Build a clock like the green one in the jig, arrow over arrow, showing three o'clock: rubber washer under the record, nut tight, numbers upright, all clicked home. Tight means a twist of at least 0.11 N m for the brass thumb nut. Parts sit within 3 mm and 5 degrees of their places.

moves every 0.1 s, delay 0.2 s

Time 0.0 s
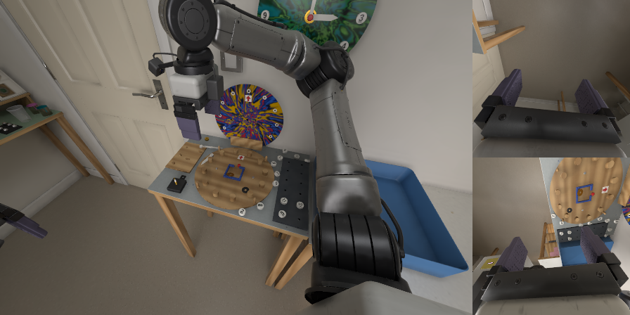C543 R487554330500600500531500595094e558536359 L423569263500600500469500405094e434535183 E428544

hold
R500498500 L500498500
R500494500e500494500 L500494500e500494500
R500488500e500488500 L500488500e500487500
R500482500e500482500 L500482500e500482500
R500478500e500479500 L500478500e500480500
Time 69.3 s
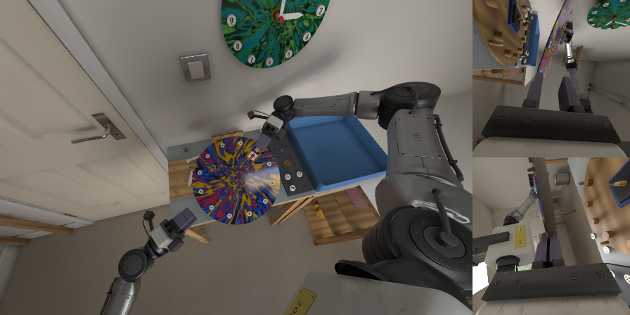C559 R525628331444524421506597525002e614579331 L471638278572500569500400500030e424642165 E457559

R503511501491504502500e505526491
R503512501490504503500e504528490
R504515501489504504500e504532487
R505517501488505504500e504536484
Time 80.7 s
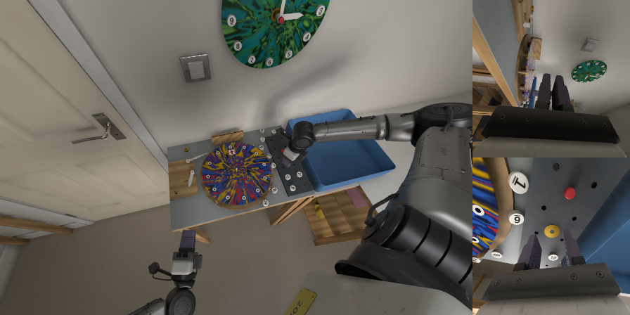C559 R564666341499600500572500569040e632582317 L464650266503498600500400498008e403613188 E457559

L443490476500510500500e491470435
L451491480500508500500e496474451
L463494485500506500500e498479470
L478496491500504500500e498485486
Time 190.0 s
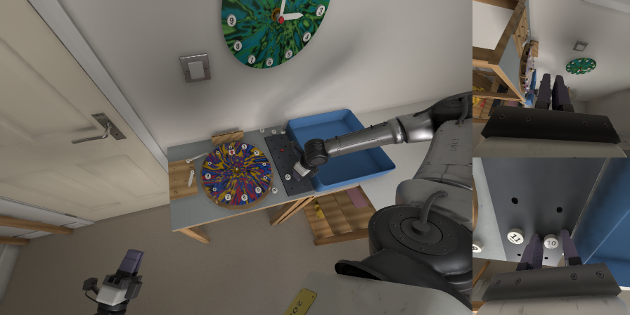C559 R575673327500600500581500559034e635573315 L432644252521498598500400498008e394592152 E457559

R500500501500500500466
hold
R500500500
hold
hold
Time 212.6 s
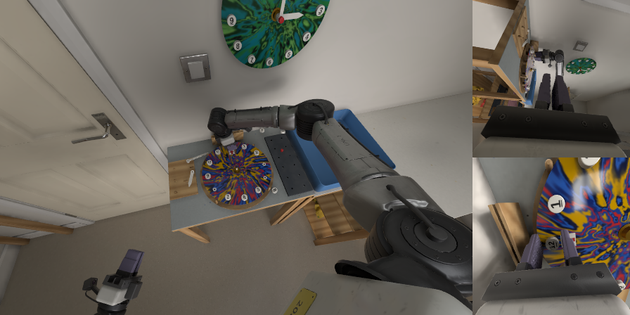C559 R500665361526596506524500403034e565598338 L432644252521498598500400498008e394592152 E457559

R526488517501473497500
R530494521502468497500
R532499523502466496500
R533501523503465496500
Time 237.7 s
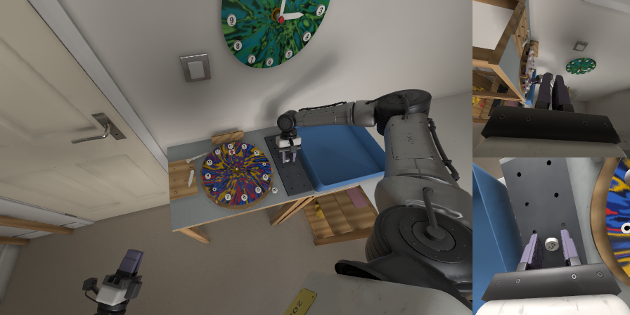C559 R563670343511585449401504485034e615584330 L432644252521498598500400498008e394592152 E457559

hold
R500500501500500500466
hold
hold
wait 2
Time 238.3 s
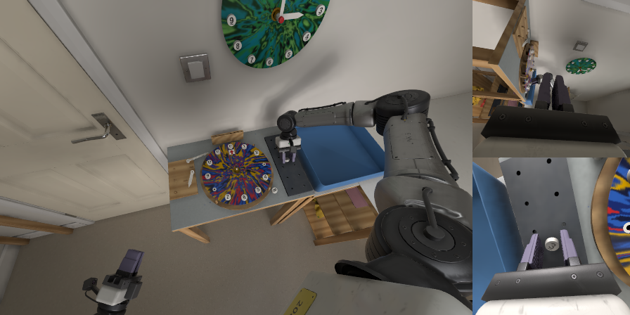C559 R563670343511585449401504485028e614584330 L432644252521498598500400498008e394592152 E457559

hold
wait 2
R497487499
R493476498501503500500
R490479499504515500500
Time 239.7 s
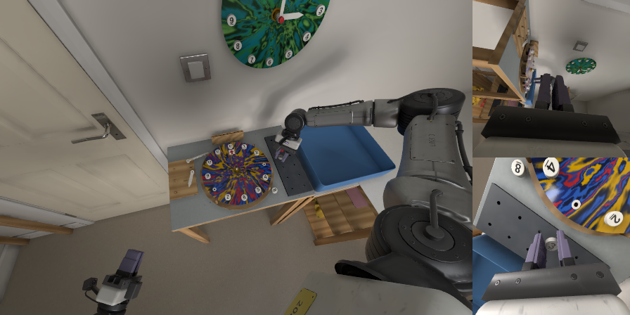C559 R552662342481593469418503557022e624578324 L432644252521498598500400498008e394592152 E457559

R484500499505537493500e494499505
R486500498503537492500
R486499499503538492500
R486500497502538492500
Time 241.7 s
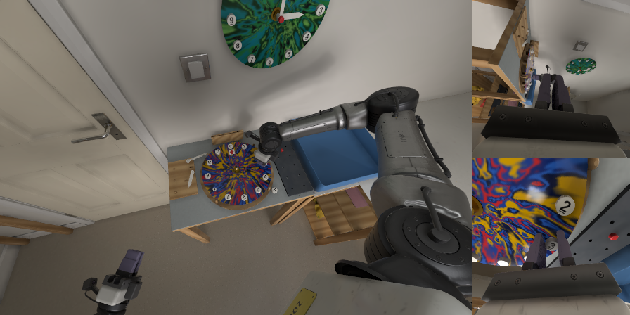C559 R535666339499600500559500581022e608584333 L432644252521498598500400498008e394592152 E457559

R500507500
R500506500
R500503500
R500499500
R500498500
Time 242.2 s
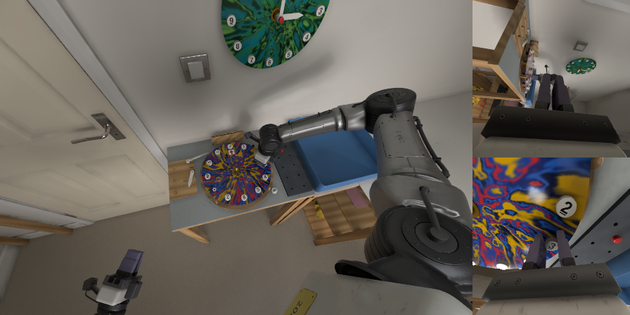C559 R535667339499600500559501581022e608585333 L432644252521498598500400498008e394592152 E457559

hold
hold
hold
R500499500500500500510
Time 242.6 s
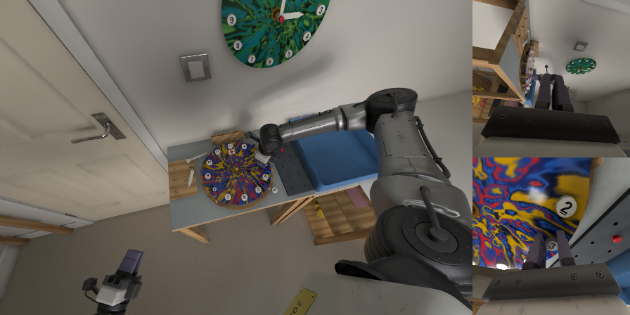C559 R535667339499600500559500581022e608585333 L432644252521498598500400498008e394592152 E457559

hold
hold
hold
hold
hold
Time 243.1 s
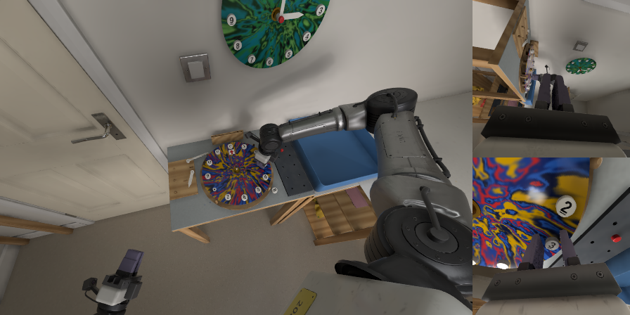C559 R535667339499600500559500581032e608585333 L432644252521498598500400498008e394592152 E457559

R500497500
R500490500
R500488500
hold
hold
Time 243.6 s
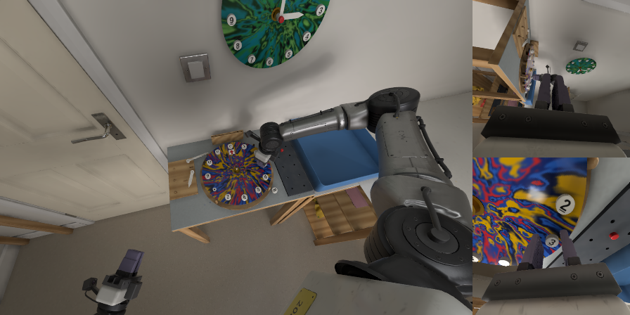C559 R535664339499600500559500581032e609584332 L432644252521498598500400498008e394592152 E457559

R500500500
hold
R497494500500501500494
R491483499500502500500
R476480497501508500500
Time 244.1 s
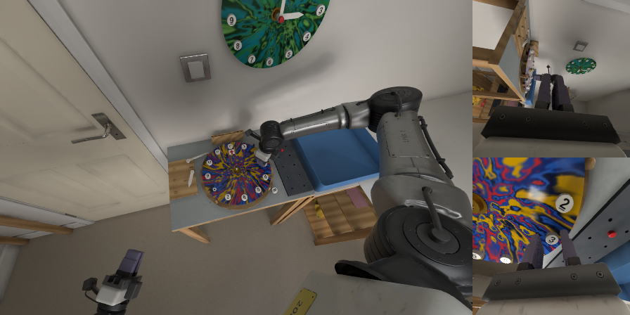C559 R535663339499600500559500581032e609583332 L432644252521498598500400498008e394592152 E457559

R458488495501516501500
R444496493501521501500
R440499493501523501500e445511515
R440500493502523501500
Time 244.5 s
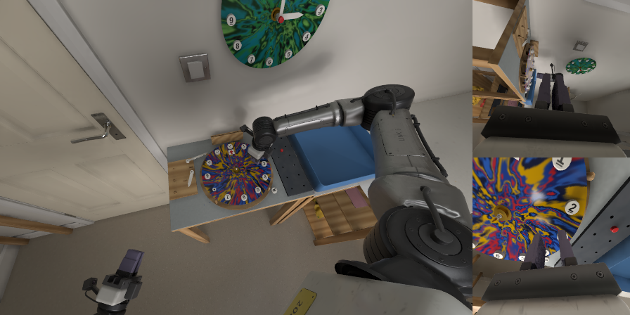C559 R525657338499600501568500573026e603584335 L432644252521498598500400498008e394592152 E457559

R441500493502523501500
R441500492501523501500
R441500492502522501500
R442500493502522501500
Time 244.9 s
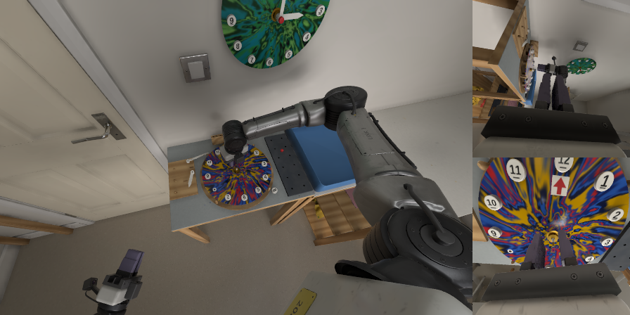C559 R500657335499600504589499546026e579590340 L432644252521498598500400498008e394592152 E457559

R442500493502523501500e442508492
R442502493502523501500e443505489
R443506493502523501500
R456514494502518500500
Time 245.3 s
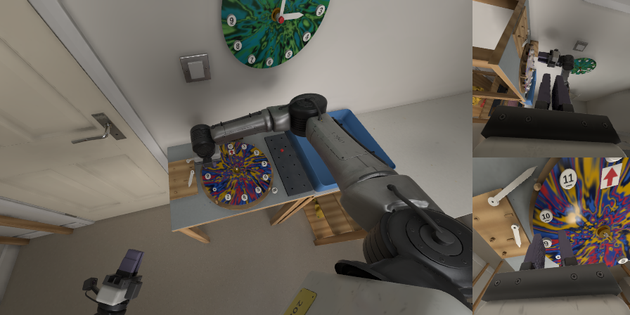C559 R475657331500600506599500514026e555595338 L432644252521498598500400498008e394592152 E457559

R477524497
R493524500
R501514501
hold
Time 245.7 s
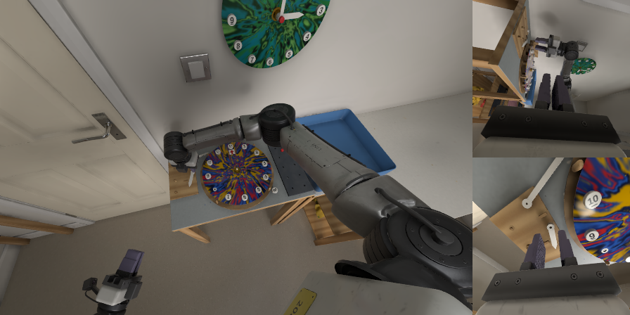C559 R456662329501600508599499490026e536599332 L432644252521498598500400498008e394592152 E457559

R500500501500500501500
hold
hold
R500509500
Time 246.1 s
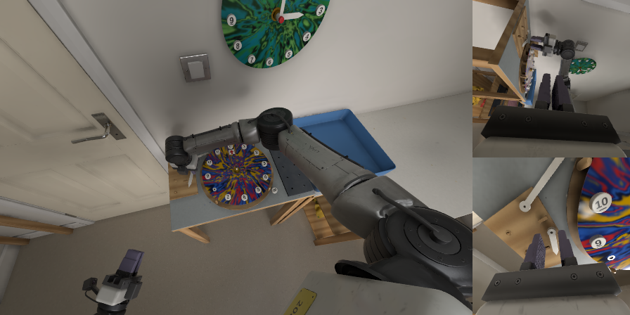C559 R456666329501600509599500490026e535601331 L432644252521498598500400498008e394592152 E457559

R500517499
R501518499
R501513500
R500507501
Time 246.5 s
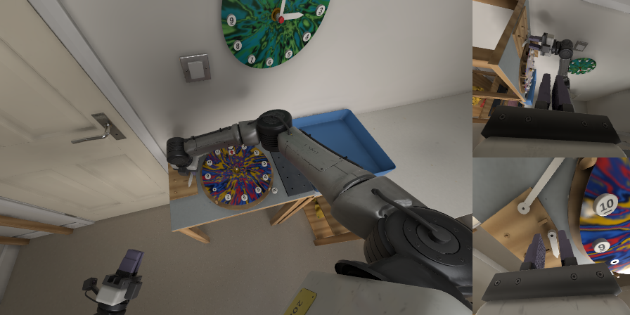C559 R456669329501600509599500490026e535602330 L432644252521498598500400498008e394592152 E457559

hold
hold
hold
R500500500500500499474
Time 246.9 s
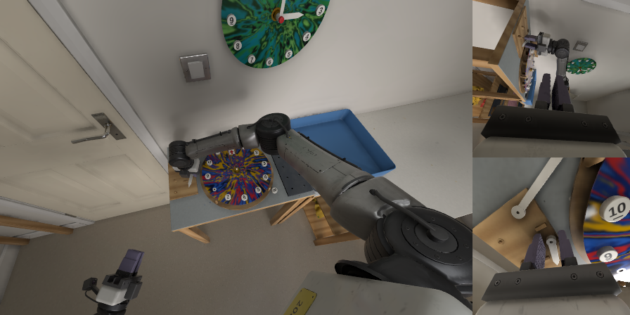C559 R456673329501600509599500490026e535604329 L432644252521498598500400498008e394592152 E457559

hold
hold
hold
hold
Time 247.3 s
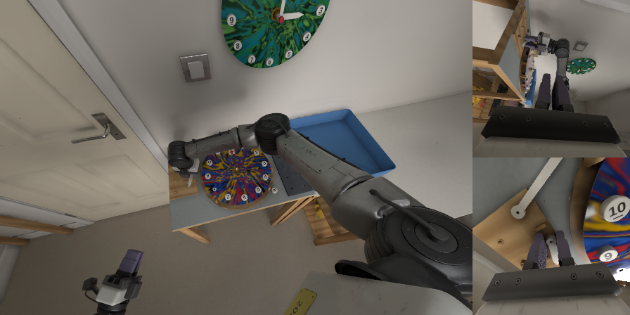C559 R456673329501600509599499490016e534604329 L432644252521498598500400498008e394592152 E457559

hold
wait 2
R501487500
R504475500499498500500e508484509
R511470501499490500500
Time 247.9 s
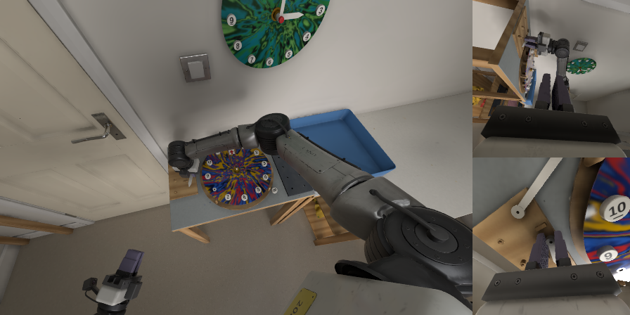C559 R456673329502600509599499490015e534604329 L432644252521498598500400498008e394592152 E457559

R519474501499480500500
R526482500499471500500
R529490501498466500500
R531495501498464499500
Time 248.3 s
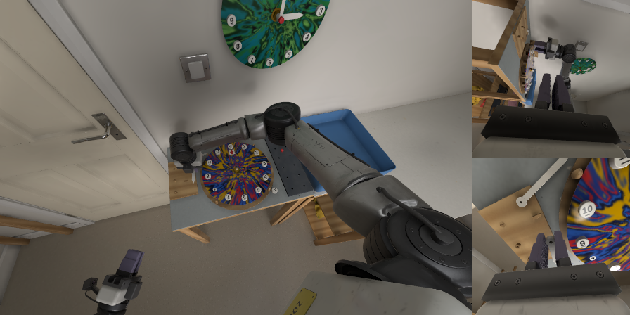C559 R462661329499600508599500510015e540598334 L432644252521498598500400498008e394592152 E457559

R532496501499464499500e530489509
R533496500499464499500e530488508
R534496501499464499500e533488507
R534496501499464498500
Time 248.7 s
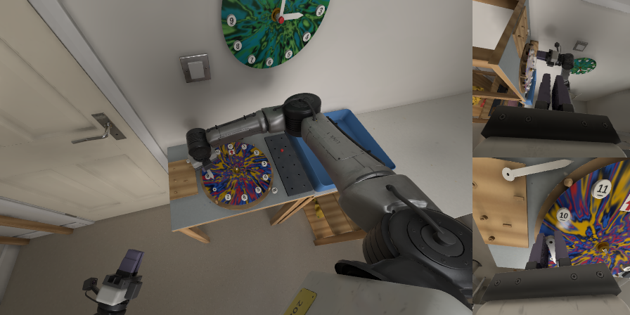C559 R475659329497600505581500559015e554594339 L432644252521498598500400498008e394592152 E457559

R533496501499463498500
R533497500499463498500
R533496500499464498500
R533496501500464498500
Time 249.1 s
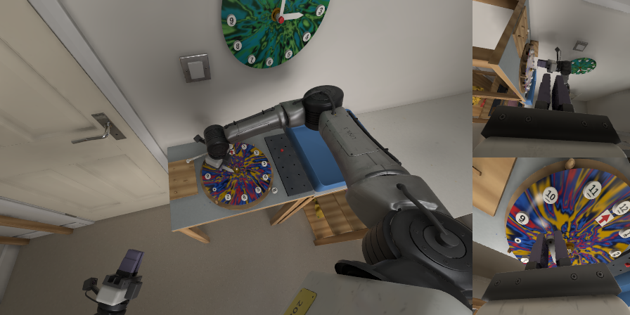C559 R490657330497600502539499592015e567589341 L432644252521498598500400498008e394592152 E457559

R532497501500465498500
R525501501500472499500e520491499
R517505501500481499500
R509505501500491499500
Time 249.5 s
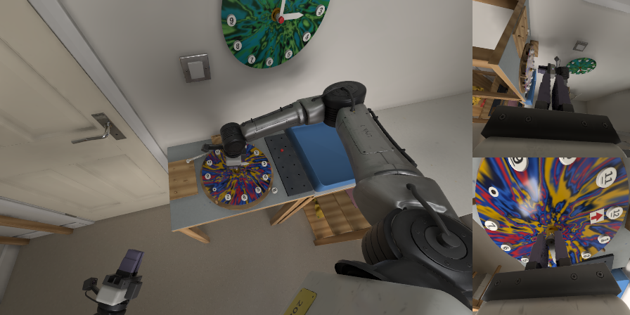C559 R503656330499600501489499599015e580586341 L432644252521498598500400498008e394592152 E457559

hold
R500500500
R499499500500500500500
hold
R500500500
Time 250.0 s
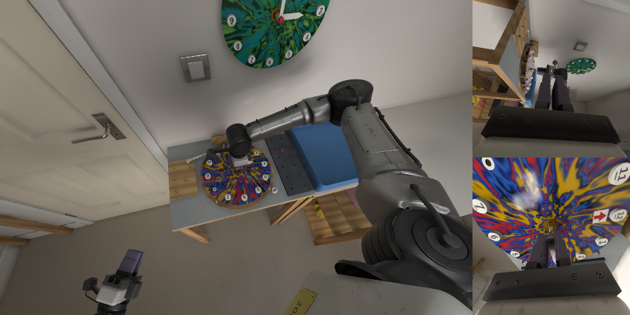C559 R507657330500600500477500597015e583584341 L432644252521498598500400498008e394592152 E457559

R500501500
R500504500500501500500
R500507500
R500509500499501500500
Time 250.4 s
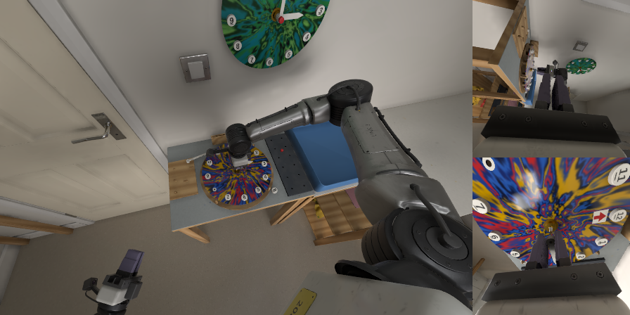C559 R506657330500600500477500597015e583584341 L432644252521498598500400498008e394592152 E457559

R500509500
R500510500
R500511500
R500508500
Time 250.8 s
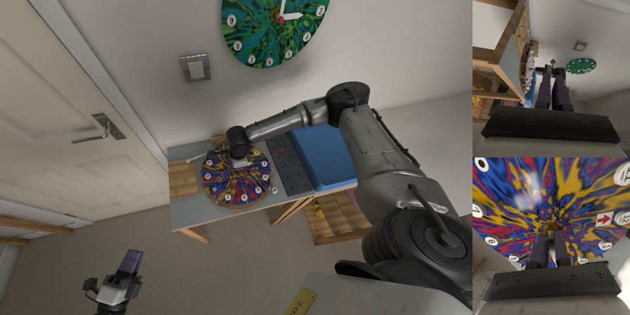C559 R506661330500600499478501598015e583586340 L432644252521498598500400498008e394592152 E457559

hold
hold
R500502500
R500499500
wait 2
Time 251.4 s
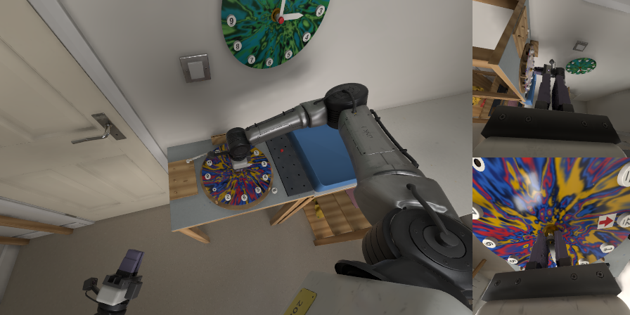C559 R506662330499600499478501598015e583587340 L432645252521498598500400498008e394592152 E457559

R500499500
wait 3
R499504500
R499507500
hold
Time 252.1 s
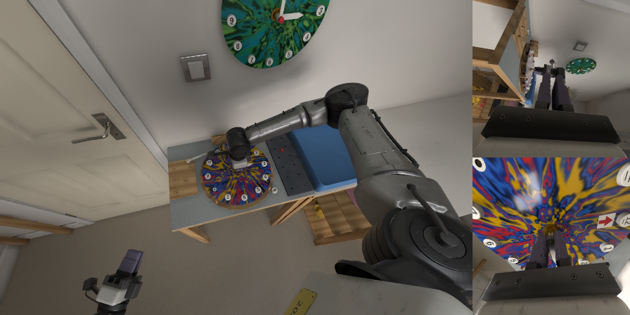C559 R506662330500600499478500598015e583587340 L432644252521498598500400498008e394592152 E457559

hold
R500500500
hold
hold
R500502500
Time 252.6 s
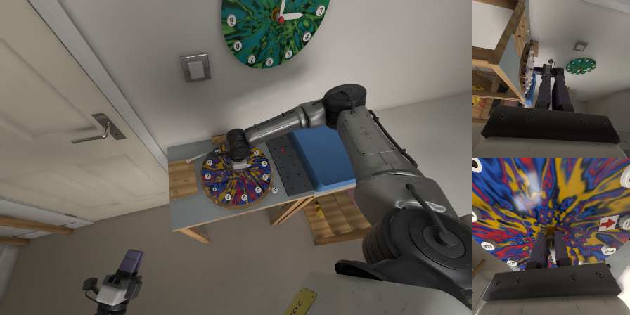C559 R506664330500600499478500598015e582588340 L432644252521498598500400498008e394592152 E457559

R500505500
R500507500
R500508500501501500500
R500508500
R500507500
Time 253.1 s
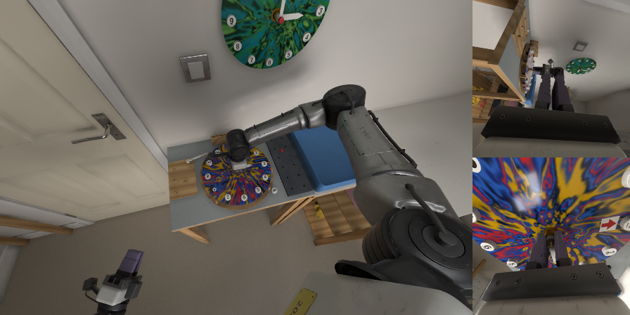C559 R506665330500600499478501598015e582588340 L432644252521498598500400498008e394592152 E457559

R500503500
R500499500
R500498500
hold
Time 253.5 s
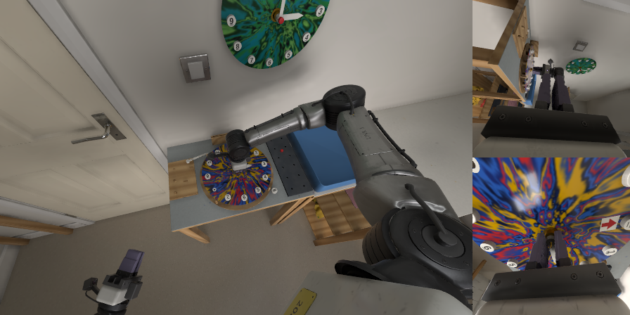C559 R506665330500600500479500598015e582588340 L432645252521498598500400498008e394592152 E457559

hold
hold
R500498500500500501511
hold
R500499500
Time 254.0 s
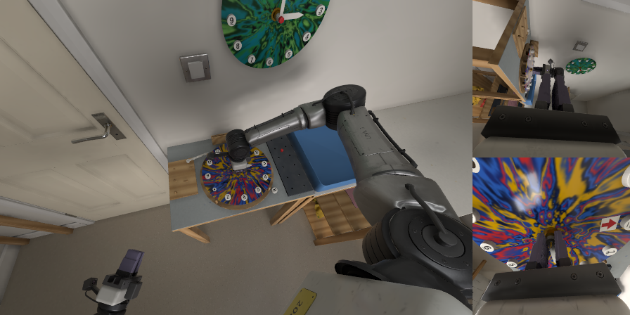C559 R506664330500600500479500598015e582588340 L432644252521498598500400498008e394592152 E457559

hold
hold
hold
R500497500
